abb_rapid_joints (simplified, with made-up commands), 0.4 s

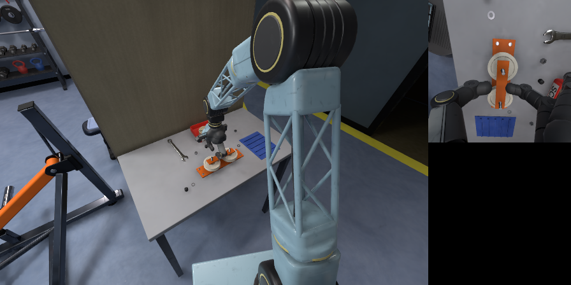R joints -2 25 8 112 -5 43 -13, 648 91 119, 0 0 -100, 90 43 0, 25, tips 0 -27 158, 30 125 156, 0 22 160, -30 124 157. Torso joints 482. Camera 21 190 788, 72 -11 -69, -15 -99 0
MoveAbsJ [-2.2,25.3,7.9,112.3,-4.6,42.6,-12.5], v10, fine, tool0;
g_MoveTo 25.0;
Set_thumb [0.0,-26.8,157.9];
Set_index [30.3,125.0,156.5];
Set_middle [0.0,21.5,159.6];
Set_ring [-30.3,124.4,156.9];
Set_torso [481.9];

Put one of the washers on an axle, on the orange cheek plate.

MoveAbsJ [-11.0,26.1,8.1,119.3,-5.8,35.0,-2.3], v300, fine, tool0;
g_MoveTo 20.1;
Set_thumb [0.0,-24.3,158.1];
Set_index [30.3,125.0,157.5];
Set_middle [0.0,20.7,160.5];
Set_ring [-30.3,125.4,156.9];
